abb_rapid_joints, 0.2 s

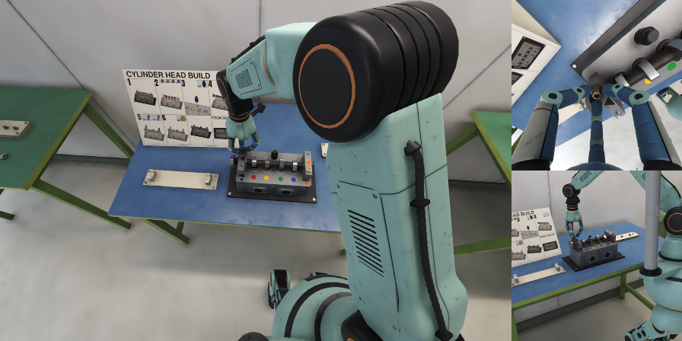R joints -32 33 91 -5 50 -165, 446 287 163, -1 -1 -100, -94 -34 1, 21, tips 0 -18 147, 16 9 146, -16 9 147. Torso joints 283. Base. Camera 38 215 736, 49 3 -87, 7 -100 0
MoveAbsJ [-32.2,33.4,91.4,-5.4,49.8,-164.7], vmax, fine, tool0;
g_MoveTo 20.6;
Set_thumb [0.0,-18.5,146.5];
Set_index [16.0,9.2,146.5];
Set_middle [-15.6,9.0,146.8];
Set_torso [283.0];
Set_base [0.0,0.0,0.0];

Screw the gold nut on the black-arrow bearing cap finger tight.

MoveAbsJ [-32.2,33.4,91.4,-5.3,49.8,-164.5], vmax, fine, tool0;
g_MoveTo 13.6;
Set_thumb [0.0,-13.5,146.5];
Set_index [12.0,7.2,146.4];
Set_middle [-10.6,6.0,146.8];
Set_base [0.1,0.0,0.0];
